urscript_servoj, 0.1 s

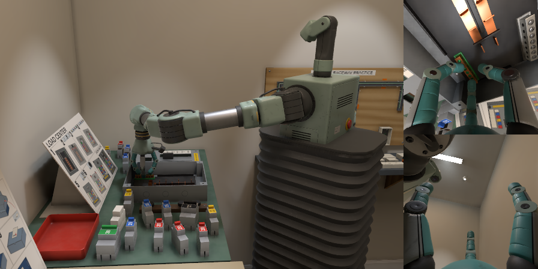R joints -19 20 -11 136 -151 -78 -24, 204 -205 344, -1 15 99, 90 -43 7, 142, tips 0 -82 147, 71 41 147, -71 41 147. L joints 74 48 -79 73 -132 103 127, 568 375 47, 2 -1 -100, -70 71 -2, 32, tips 0 24 146, 22 -10 145, -21 -10 145. Torso joints 388. Base. Camera -471 1224 604, 62 -73 -29, -76 -65 1
servoj([-0.3313, 0.3541, -0.1851, 2.3665, -2.6320, -1.3537, -0.4159]) # right
rq_move(0) # right
set_thumb([0.000, -0.082, 0.147]) # right
set_index([0.071, 0.041, 0.147]) # right
set_middle([-0.071, 0.041, 0.147]) # right
servoj([1.2962, 0.8306, -1.3737, 1.2692, -2.3031, 1.7974, 2.2165]) # left
rq_move(198) # left
set_thumb([0.000, 0.024, 0.146]) # left
set_index([0.022, -0.010, 0.145]) # left
set_middle([-0.021, -0.010, 0.145]) # left
set_torso([0.388])
set_base([0.000, 0.000, 0.0000])

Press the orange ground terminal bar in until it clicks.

servoj([-0.3263, 0.3524, -0.1868, 2.3670, -2.6358, -1.3453, -0.4188]) # right
servoj([1.2781, 0.8179, -1.3859, 1.2488, -2.3100, 1.7880, 2.2159]) # left
rq_move(196) # left
set_index([0.021, -0.014, 0.148]) # left
set_middle([-0.019, -0.015, 0.147]) # left
set_base([0.000, 0.000, -0.0001])
